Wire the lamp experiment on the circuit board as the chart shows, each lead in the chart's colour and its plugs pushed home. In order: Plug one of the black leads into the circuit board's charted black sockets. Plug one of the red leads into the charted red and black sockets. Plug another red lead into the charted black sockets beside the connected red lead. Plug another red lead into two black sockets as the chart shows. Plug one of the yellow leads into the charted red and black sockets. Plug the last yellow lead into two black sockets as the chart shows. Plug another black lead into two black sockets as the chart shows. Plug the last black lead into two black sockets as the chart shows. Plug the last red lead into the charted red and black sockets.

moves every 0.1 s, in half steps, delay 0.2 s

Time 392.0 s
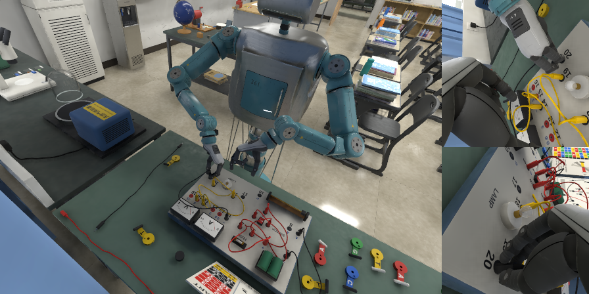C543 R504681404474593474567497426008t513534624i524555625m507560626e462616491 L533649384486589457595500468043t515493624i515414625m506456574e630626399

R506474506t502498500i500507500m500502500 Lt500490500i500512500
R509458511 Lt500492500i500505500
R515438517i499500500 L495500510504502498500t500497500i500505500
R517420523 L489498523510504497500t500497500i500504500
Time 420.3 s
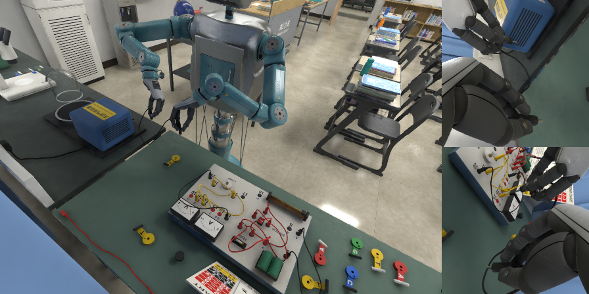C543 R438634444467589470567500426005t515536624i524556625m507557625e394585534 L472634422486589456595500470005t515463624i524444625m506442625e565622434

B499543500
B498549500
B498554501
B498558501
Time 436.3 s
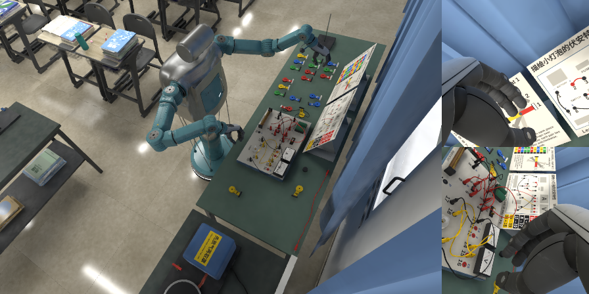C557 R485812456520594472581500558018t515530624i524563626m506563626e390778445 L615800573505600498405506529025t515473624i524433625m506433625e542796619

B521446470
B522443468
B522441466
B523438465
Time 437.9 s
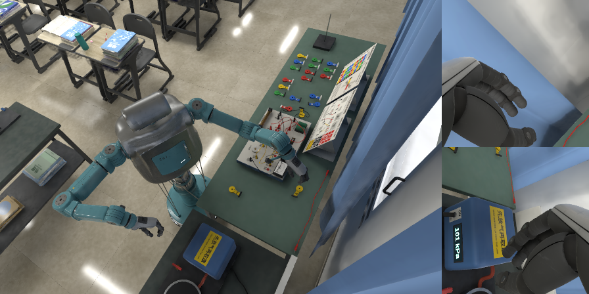C557 R384812336507594467598500519018t515530624i524563626m506563626e293778367 L551800389504600496425506566025t515473624i524433625m506433625e504796462

B517457475
B515461478
B513466481
B512472483
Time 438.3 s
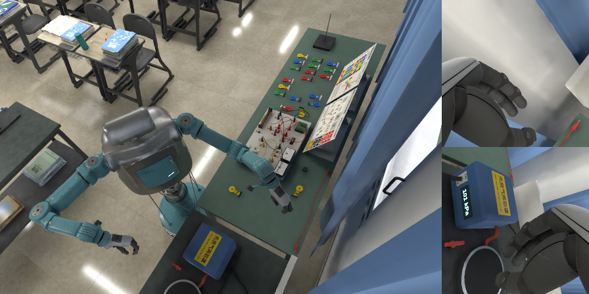C557 R359812319504594466599500511018t515530624i524563626m506563626e270778356 L529800357504600496431506572025t515473624i524433625m506433625e488796432

B510477486
B507483490
B504489494
B502494497
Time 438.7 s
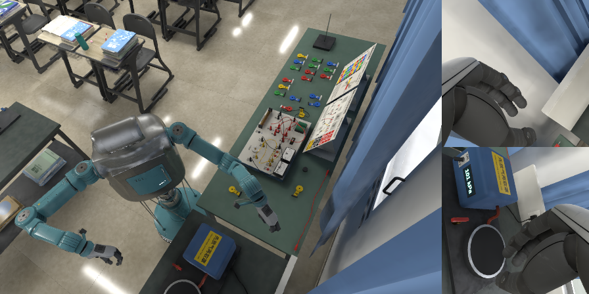C557 R343812309502594466600500506018t515530624i524563626m506563626e256778351 L516800339504600496435506576025t515473624i524433625m506433625e477796415

hold
hold
L502500500
hold
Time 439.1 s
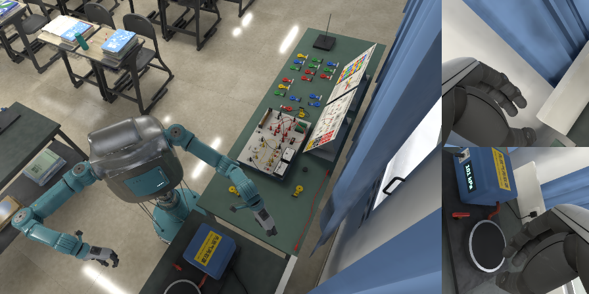C557 R341812308502594466600500506018t515530624i524563626m506563626e252778349 L513800337503600496435506576025t515473624i524433625m506433625e474796411

hold
hold
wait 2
R500508500e500514498 L500508500e500508498
R500518500e502532496 L500518498e498522496
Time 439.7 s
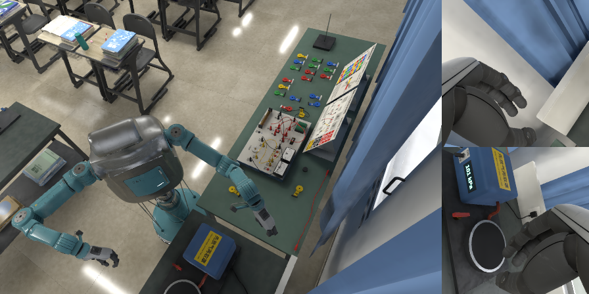C557 R341812308502594466600500506018t515530624i524563626m506563626e252778349 L513800337503600496435506576025t515473624i524433625m506433625e474795411

R500530498e503544494 L500530498e501534492
R500538498e503552492 L500538498e503544492
R500546500e503560492 L500548500e503552494
R500550500e501558494 L500552500e502554496
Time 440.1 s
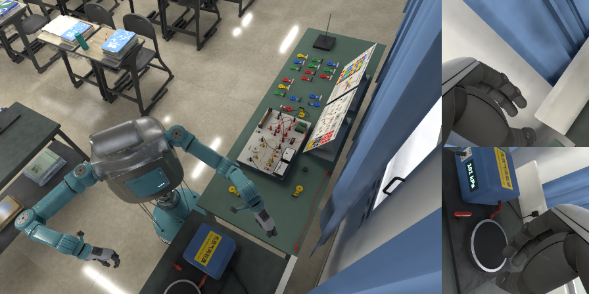C557 R341816308502594466600500506018t515530624i524563626m506563626e252784349 L513803336503600495435506576025t515473624i524433625m506433625e474800411

R500546498e501550494 L500546500e502550496
R500538500e501544494 L502538500e505542494
R500534500502500500500e501540494 L500534498502500500500e505540492
R500542500e501546492 L500542500e505546492
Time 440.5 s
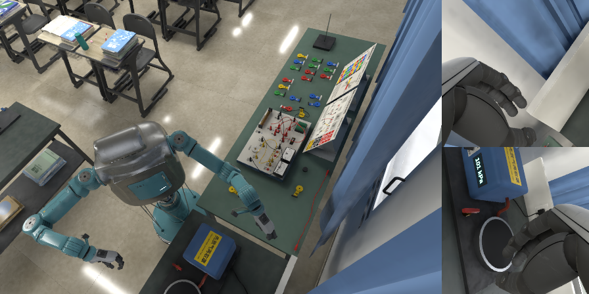C557 R341826308502594466600500506018t515530624i524563626m506563626e252796347 L513814336503600496435506576025t515473624i524433625m506433625e475811410

R500542498e501550494 L500542500e507550495
R500542498e501550494 L500542500e507550495
R500542500e501548494 L500542500e507550495
R500544500e499548494 L500544500e507550495
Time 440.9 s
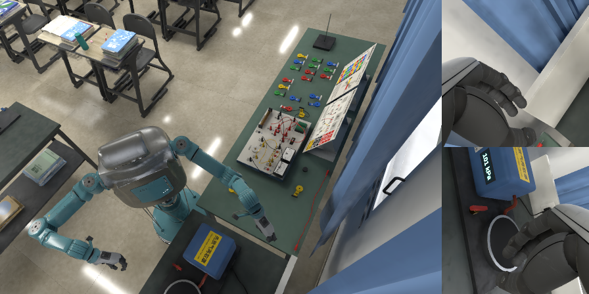C557 R341835308502594467600500506018t515530624i524563626m506563626e253806346 L513823336503600496435505576025t515473624i524433625m506433625e476821408

R500540500e501548494 L500540500e507548493
R500540500e501546494 L500540498e505548492
R500538500e501544494 L500538500e507546493
R500538500e501544492 L500538500e507546493
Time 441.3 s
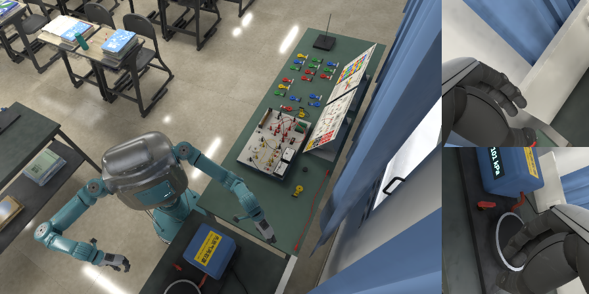C557 R341844308502594467600500506018t515530624i524563626m506563626e252817345 L513832336503600496435505576025t515473624i524433625m506433625e478833407

R500540500e499546494 L500540500e507548493
R500540500e499544494 L500538500e507548493
R500540502e499544494 L500540500e507548493
R500538500e499544494 L500538500e507548493
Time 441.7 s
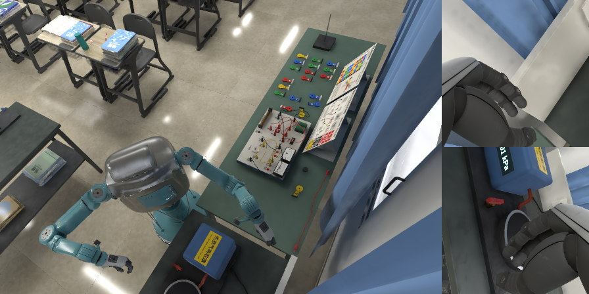C557 R341853308502594467600500505018t515530624i524563626m506563626e252827344 L514841336503600496435505576025t515473624i524433625m506433625e479843406

R500538500e499546494 L500538502e509548493
R500534502e501546492 L500532502e509546491
R500526502498500500500e501542490 L500524502e509540489
R500514502e501530494 L500512502498500500500e505524492
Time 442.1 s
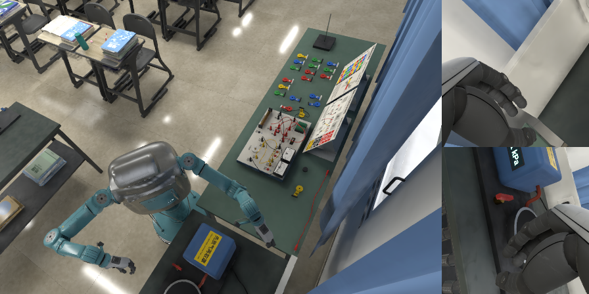C557 R341861308502594467600500506018t515530624i524563626m506563626e252836342 L513849336503600496435505576025t515473624i524433625m506433625e481854404

Re500514498 L500502502
hold
R498502500
hold
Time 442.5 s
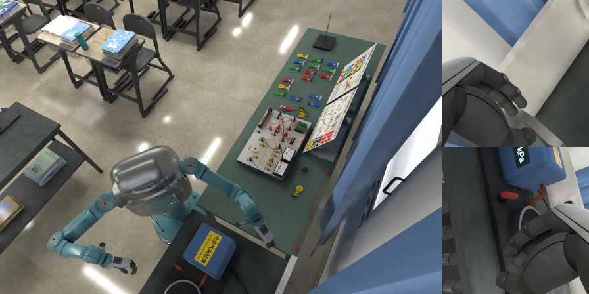C557 R341864308502594466600500506018t515530624i524563626m506563626e252843341 L513852337504600495435506576025t515473624i524433625m506433625e482859403

hold
L512504503502496500500
L530508505502492502500
L557514512502486502500
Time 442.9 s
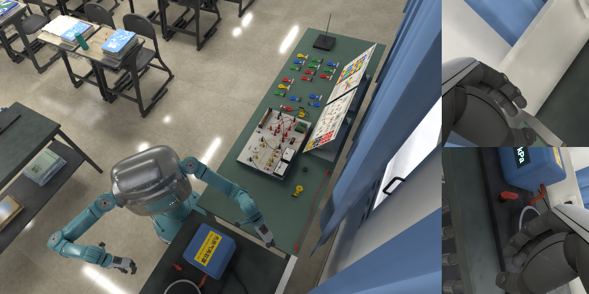C557 R341865308502594466600500506018t515530624i524563626m506563626e252843341 L513852337504600495435506576025t515473624i524433625m506433625e482859403

L583518519502480502500
L600522522502476502500
L608524523504472502500
L604524523504472502500
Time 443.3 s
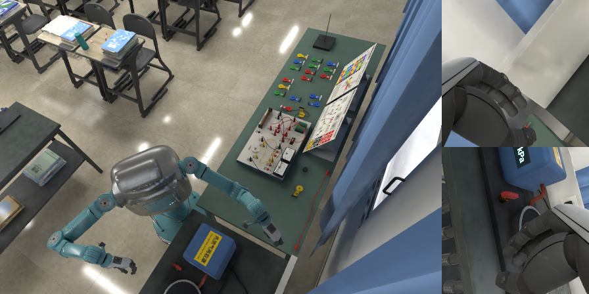C557 R341865308502594466600500506018t515530624i524563626m506563626e252843341 L525855339502600497428503569025t515473624i524433625m506433625e483857404

L592522522502476502500
L567516517502484500500
L541508510500490498500
L520504502500494498500
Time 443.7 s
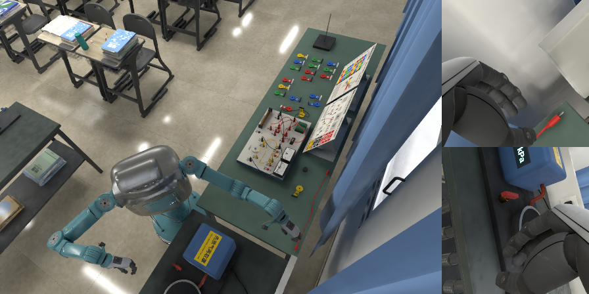C557 R341865308502594466600500506018t515530624i524563626m506563626e252843341 L547860344499600500416499554025t515473624i524433625m506433625e486848404

L506502501
hold
hold
L502512496t500498500i500501500m500502500
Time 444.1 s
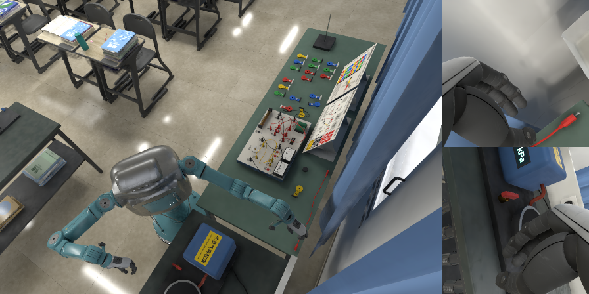C557 R341865308502594466600500506018t515530624i524563626m506563626e252843341 L552861346499600500413499550025t515473624i524433625m506433625e486845403

L507528493i500499500m500501500
L513552487t501491499i500503500m500504499
L518570484t500499500m500502500
L518584482t501495499i500502500m500503499
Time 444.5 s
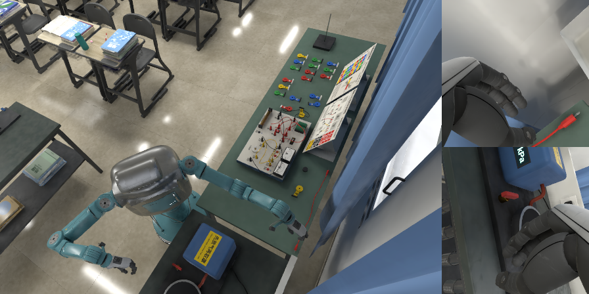C557 R341865308502594466600500506018t515530624i524563626m506563626e252843341 L553864345499600501413499550024t515472624i524433625m506434625e486846403

L516588484t500503501m500500501
L509580489t500499500m500501500
L504566496t500494498i499503499m500503499
L502544498t499500500i500499500m500501500
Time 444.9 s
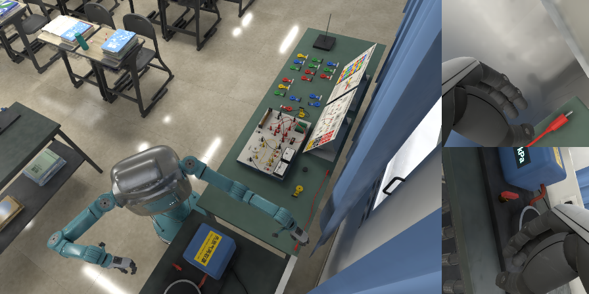C557 R341865308502594466600500506018t515530624i524563626m506563626e252843341 L556881342499600501413499550017t516468624i524435625m506436625e484849401

L500526500t500503501i500500501m500499501
L500512500
hold
Li500501500m500499500
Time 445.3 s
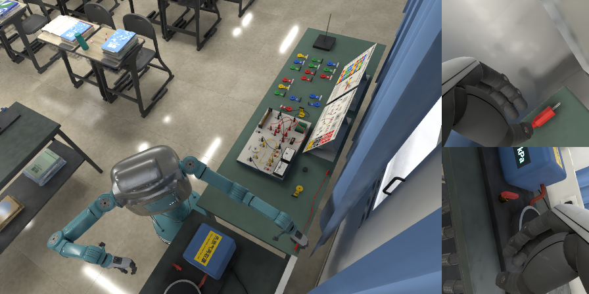C557 R341865308502594466600500506018t515530624i524563626m506563626e252843341 L557891341499600501413499550016t515467624i524435625m506437625e483852401

Lt500501500
L498500498
L495506491
L490512485
L490516483
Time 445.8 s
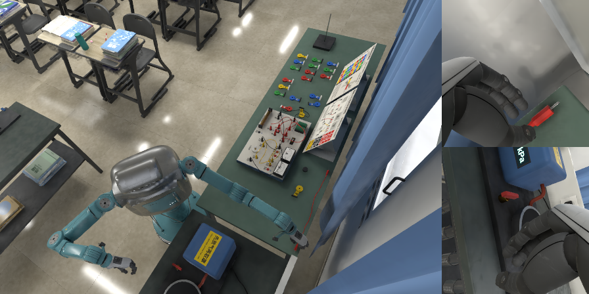C557 R341865308502594466600500506018t515530624i524563626m506563626e252843341 L557892341499600500413499550020t515471625i524436626m506436625e483853401

L491516485
L495514491
L498512498
L500510500
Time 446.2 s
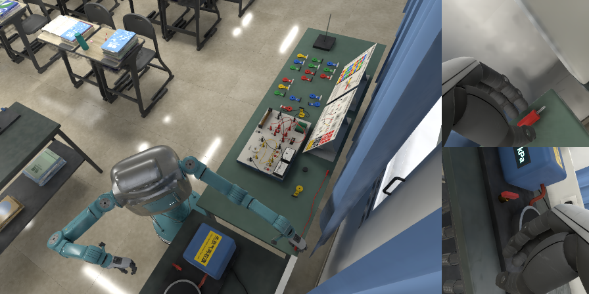C557 R341865308502594466600500506018t515530624i524563626m506563626e252843341 L555895337499600500413499550020t515471625i524436626m506435625e482853399

L500506500
hold
hold
L500502500t500497500i500503500m500503500
